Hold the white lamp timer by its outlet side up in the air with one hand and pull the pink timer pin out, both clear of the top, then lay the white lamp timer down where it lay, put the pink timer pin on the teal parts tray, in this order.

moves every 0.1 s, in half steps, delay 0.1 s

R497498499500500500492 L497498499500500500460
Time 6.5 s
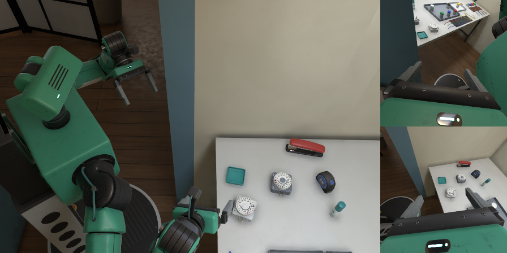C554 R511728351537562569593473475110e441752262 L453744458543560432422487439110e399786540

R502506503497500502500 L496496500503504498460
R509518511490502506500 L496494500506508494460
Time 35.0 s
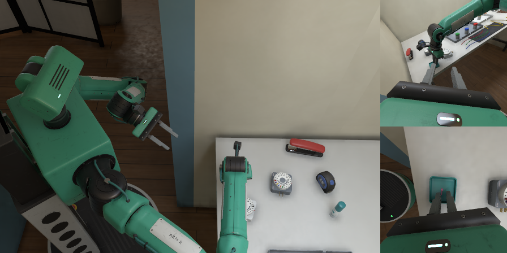C554 R541800406513594530599485501014e518736300 L482750414580542456441536428041e436788508

R484440496
R467430487
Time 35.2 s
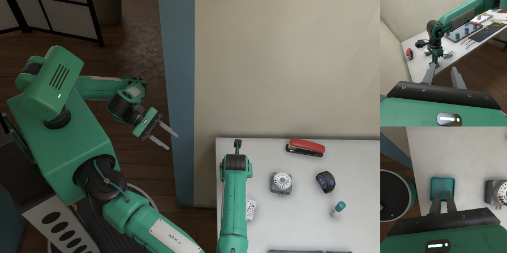C554 R541795406513594530599485501014e517735298 L482750414580542456441536428041e436788508

R451428480500500500526
R446434479
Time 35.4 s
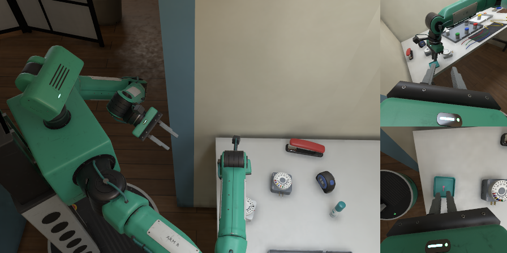C554 R537787404514594530599485501014e514733296 L482750414580542456441536428041e436788508

R448444479
R458456483
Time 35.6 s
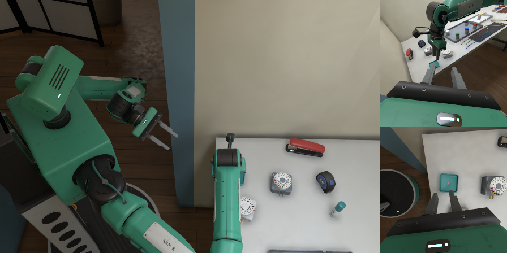C554 R531780401514594530599485501040e512732293 L482750414580542456441536428041e436788508

R468466489
R483482494
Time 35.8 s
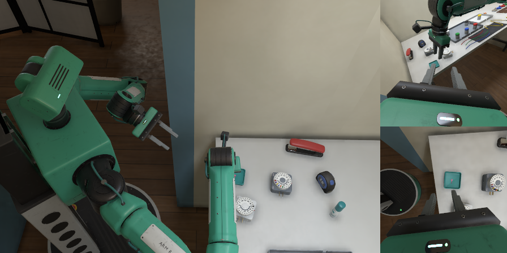C554 R527776400514594530599485501040e511731292 L482750414580542456441536428041e436788508

hold
R497498499
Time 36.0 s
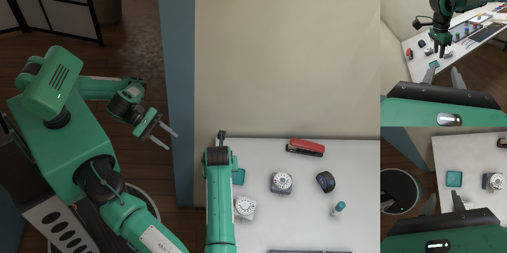C554 R525775399514594530599485501040e511731291 L482750414580542456441536428041e436788508

hold
hold
